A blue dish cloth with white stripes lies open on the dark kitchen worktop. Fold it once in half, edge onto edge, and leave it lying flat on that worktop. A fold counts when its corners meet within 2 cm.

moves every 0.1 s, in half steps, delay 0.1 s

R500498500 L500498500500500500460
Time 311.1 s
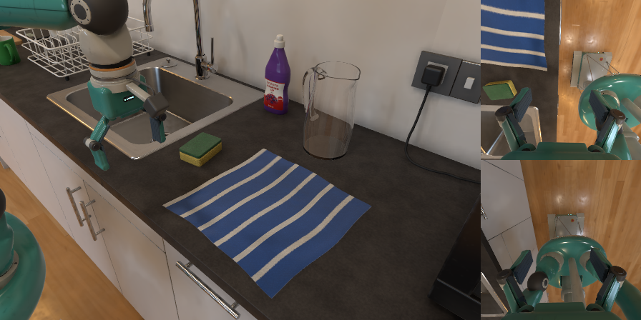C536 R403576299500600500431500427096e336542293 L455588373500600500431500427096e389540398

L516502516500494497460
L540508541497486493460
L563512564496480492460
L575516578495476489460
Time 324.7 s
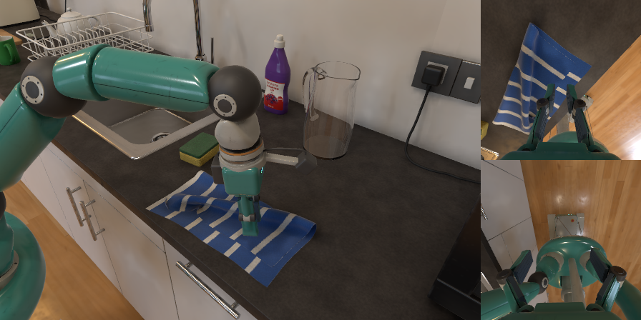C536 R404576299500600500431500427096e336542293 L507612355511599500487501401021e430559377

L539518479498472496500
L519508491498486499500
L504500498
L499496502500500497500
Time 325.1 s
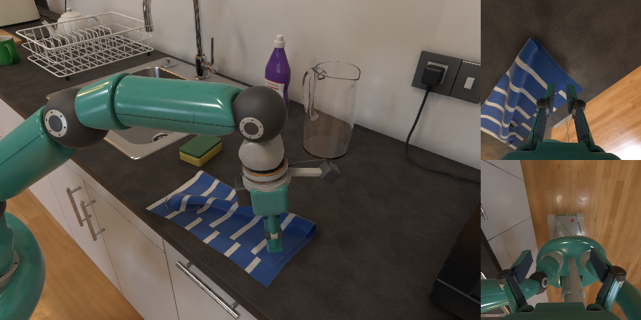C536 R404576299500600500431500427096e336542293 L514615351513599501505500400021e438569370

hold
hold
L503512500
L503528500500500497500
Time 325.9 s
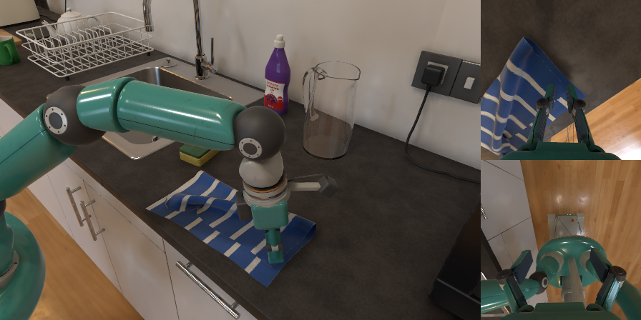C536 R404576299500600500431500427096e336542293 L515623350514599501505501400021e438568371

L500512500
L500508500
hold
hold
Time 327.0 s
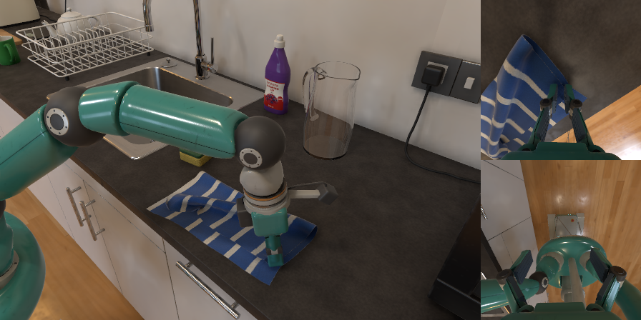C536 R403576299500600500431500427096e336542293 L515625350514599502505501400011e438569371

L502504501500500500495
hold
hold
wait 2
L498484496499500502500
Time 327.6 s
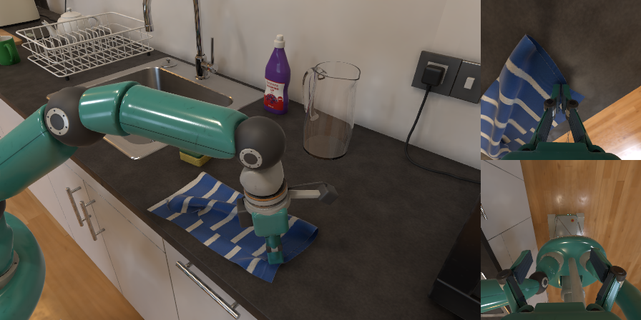C536 R403576299500600500431500427096e336542293 L515625350514599502505501400002e438569371

L496466488497500505500
L491468471497502505500
L486486458497502505500
L488504465495500504500
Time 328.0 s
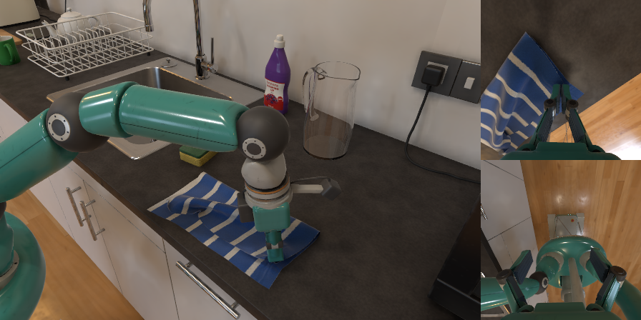C536 R404576299500600500431500427096e336543293 L514621347512599500504500400002e439570369

L493516478
L496512492
L497502498499500502500
hold
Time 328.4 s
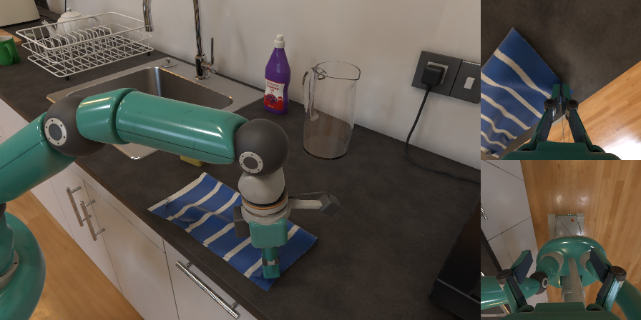C536 R404576299500600500431500427096e336542293 L512623342510599498504498400002e439571367

hold
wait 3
L499498502
hold
hold
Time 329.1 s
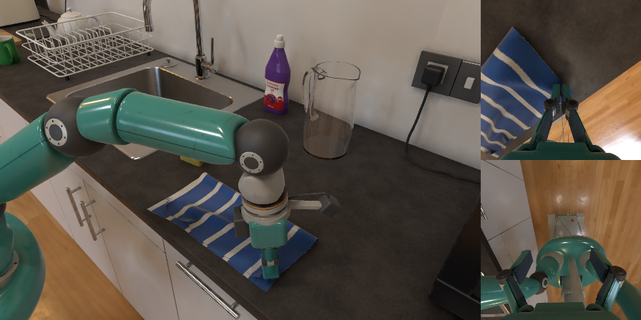C536 R404576299500600500431500427096e336542293 L512623342509600498504497400002e439571367

hold
L499496502500500500518
hold
hold
L500498500
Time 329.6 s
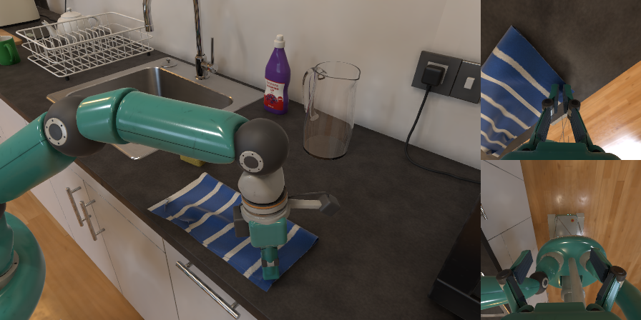C536 R404576299500600500431500427096e336542293 L512623342509600498504497400013e439571367

hold
hold
L497484500500500497540
L495460504497500490540
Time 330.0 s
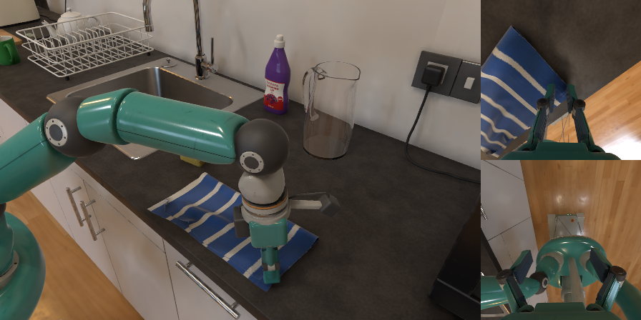C536 R404576299500600500431500427096e336542293 L512623342509600498504497400022e439571367

L491442506495492489540
L487436508495480494540
L484438508495470497540
L483442510492466497534
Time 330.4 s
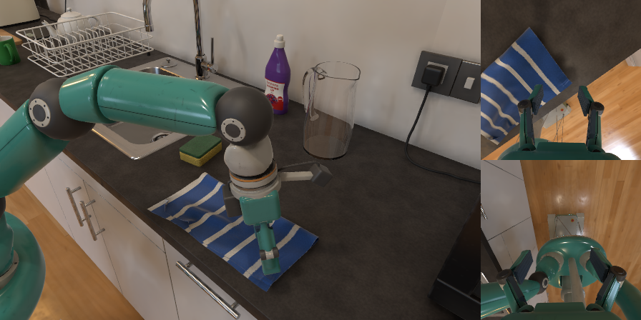C536 R403576299500600500431500427096e336542293 L510611343516599496514494401068e435565369

L478444514492466497500
L474444516493466500500
L471446516494466501500
L470450518494466501500
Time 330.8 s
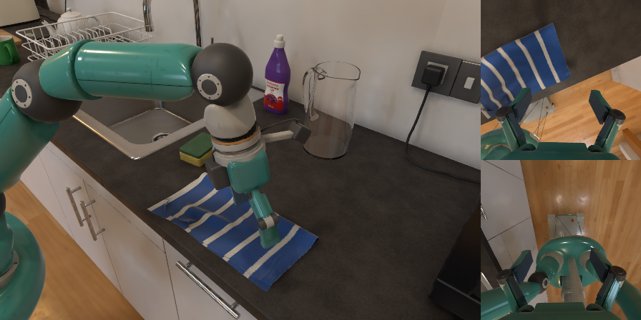C536 R403576299500600500431500427096e336542293 L505599346518598495540488409096e429559372

L468452521496466502500
L465450522495468504500
L464452519495468504500
L463456521494466501500
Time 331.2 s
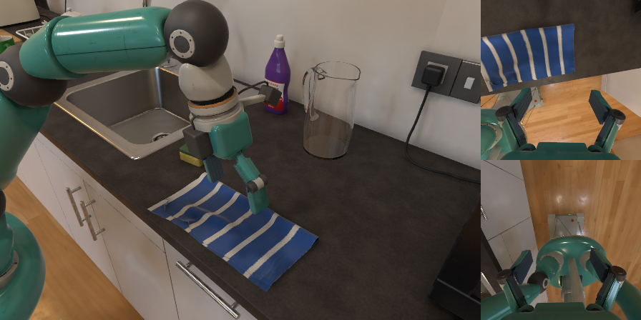C536 R404576299500600500431500427096e336542293 L498589350518598496562485423096e424554375

L473468518496474499500
L486484510498488499500
hold
hold
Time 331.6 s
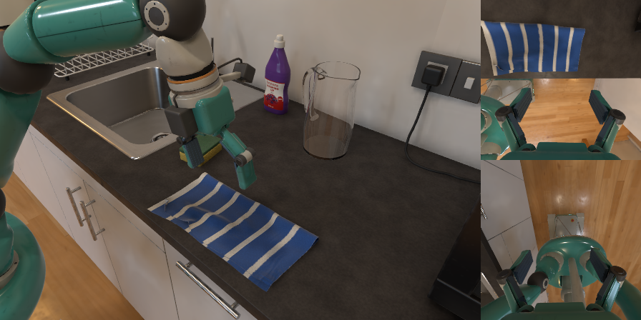C536 R403576299500600500431500427096e336542293 L493584353519598496573483433096e419550379

hold
L479506519499484502460
L459518540498464506460
L447524551497454508460
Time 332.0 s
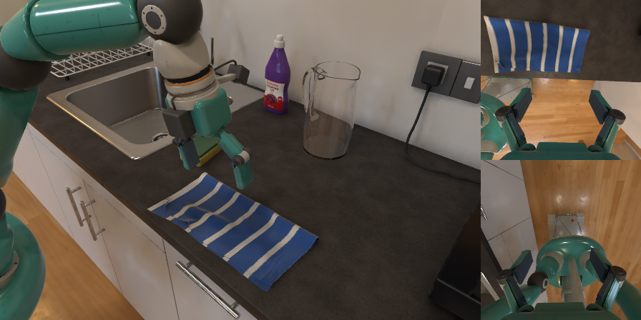C536 R404577299500600500431500427096e336542293 L491585355518598498578484440096e417549380

L446528552495452507460
L446530552497452508460
L444532551496450509468
L446536552496450509500
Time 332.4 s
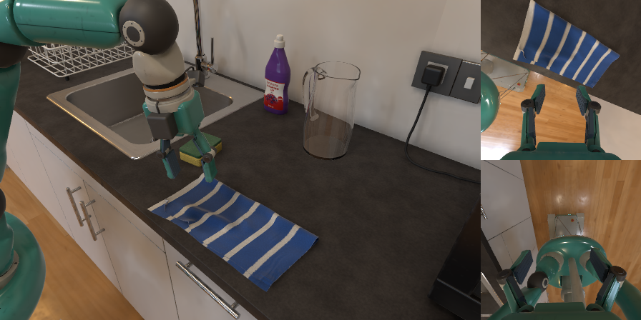C536 R403576299500600500431500427096e336543293 L479592367513599501596488473048e405543389

L447540551497450508500
L449544547497450508500
L453546545496452509500
L459552540497454508500
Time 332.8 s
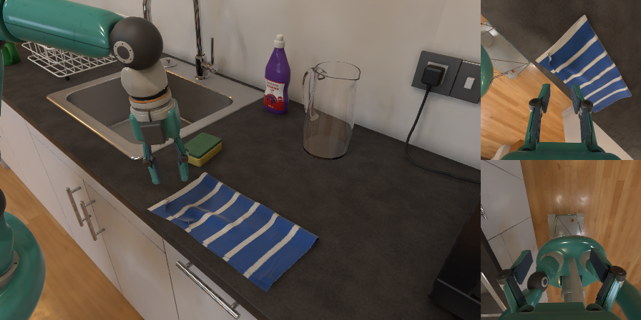C536 R403576299500600500431500427096e336543293 L467602378506600501599494512038e395541395

L467554533499456509500
L478548521498464506500
L490536510499474504500
L497518505500486503500
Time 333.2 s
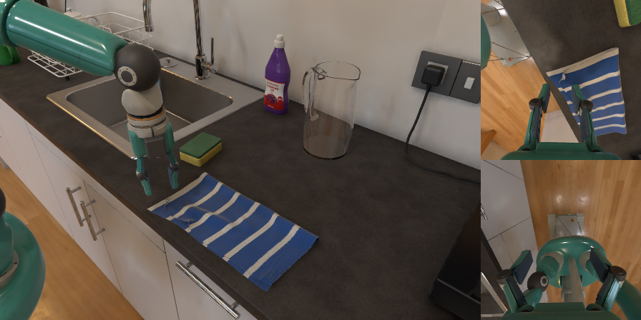C536 R403576299500600500431500427096e336542293 L461614384501600500591499541038e391540397

L499504502
hold
hold
L499520502
L496542502500500497500
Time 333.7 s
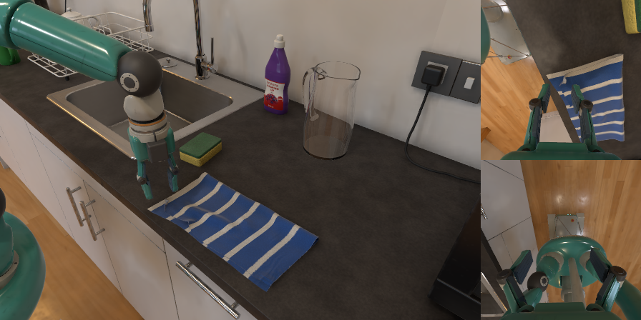C536 R403576299500600500431500427096e336542293 L461615384500600500590500544038e392540397

L496542502
L499530502
L499522502
L499514502
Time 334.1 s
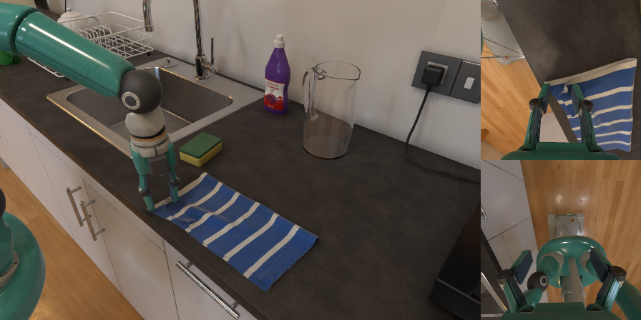C536 R403576299500600500431500427096e336542293 L461624384501600500590499544038e393541396

L500506500
hold
hold
L498502499500500500494
L496502499500500500490
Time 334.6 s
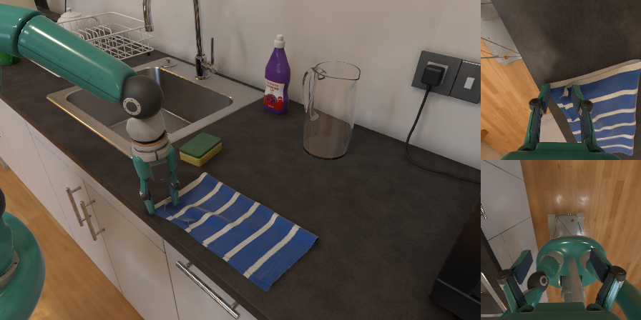C536 R403576299500600500431500427096e336542293 L461626384501600500590499544038e394541396

L494502498500500500490
L495502497500500500490
L497502498
L496502499
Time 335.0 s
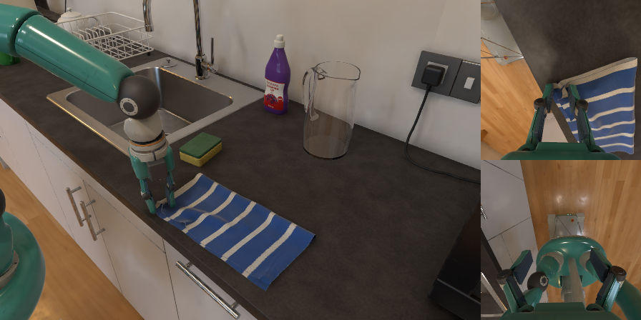C536 R403576299500600500431500427096e336542293 L460626384502600501590498545024e393541397

hold
hold
hold
L498502499500500500514
L500502500
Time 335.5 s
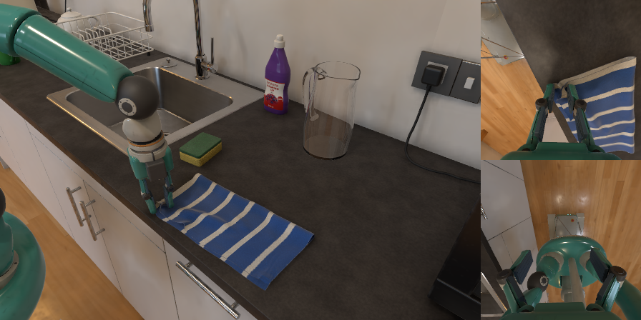C536 R403576299500600500431500427096e336542293 L459626384502600501589498545023e393540397

hold
L500500500499500502500
L499490502499500504500
L502476501499500504500
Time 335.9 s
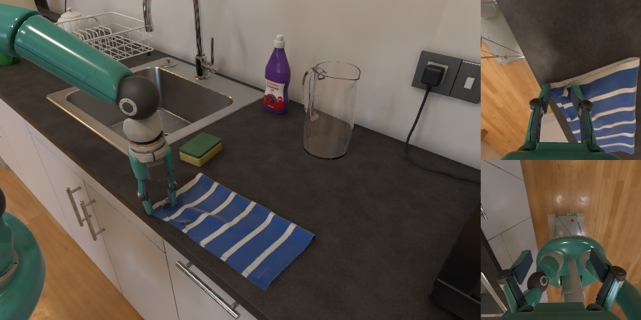C536 R403576299500600500431500427096e336542293 L459625384501600500589499545037e393540397

L509464504
L519462508500500500463
L531478515
L539496521
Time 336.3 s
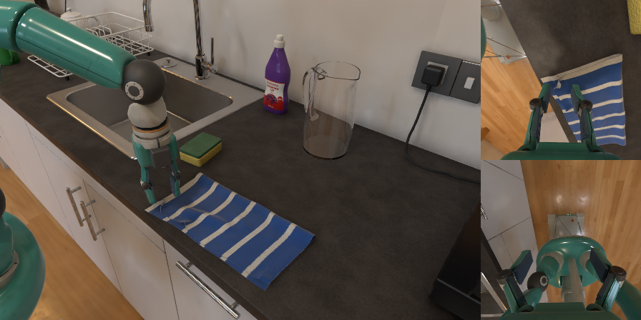C536 R403576299500600500431500427096e336542293 L462619385500600500589500545037e394541396

L532512518
L516520509
L505512503
L502502501
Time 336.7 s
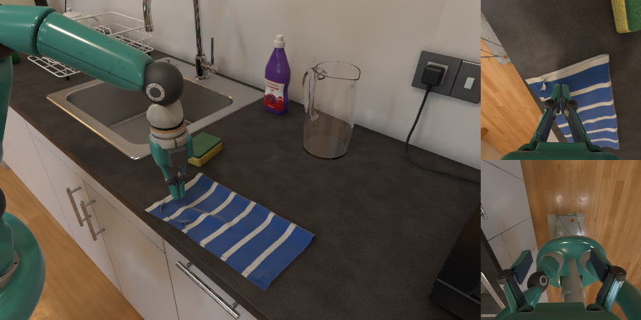C536 R403576299500600500431500427096e336542293 L468622388500600500589500545000e400543396

hold
hold
L487502494500508500500
L473506486500516500500
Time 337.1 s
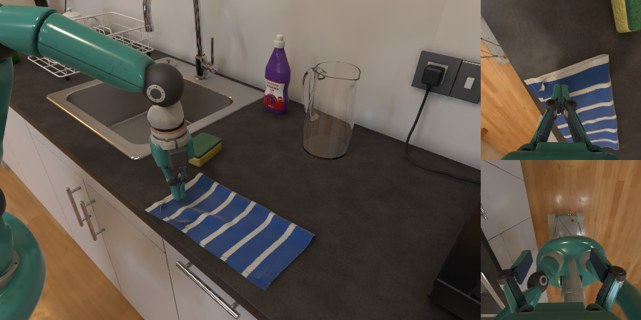C536 R404576299500600500431500427096e336542293 L468622388500600500590500544000e400543396

L467506484500518500500
L466506486500518500500
L471504489498514499500
L479504492497510500500
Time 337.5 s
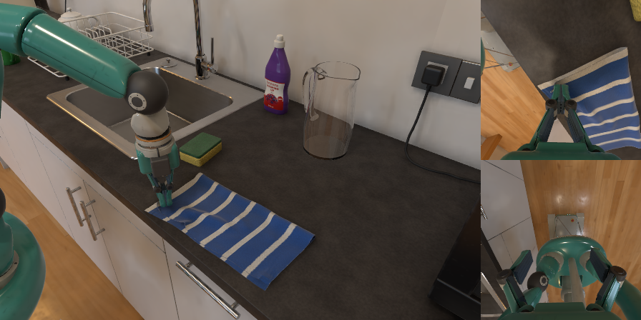C536 R403576299500600500431500427096e336542293 L461624385500600500595500532000e395541396

L486506495
L494510498
L500506500
hold
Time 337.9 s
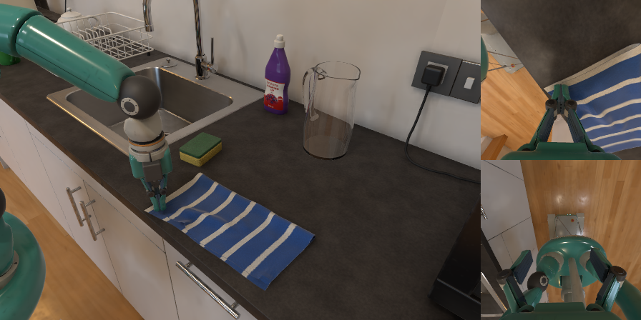C536 R403576299500600500431500427096e336542293 L459626384500600499596500529000e393541397

hold
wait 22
L500476500
L502448501500500500540
L508422503500500500540
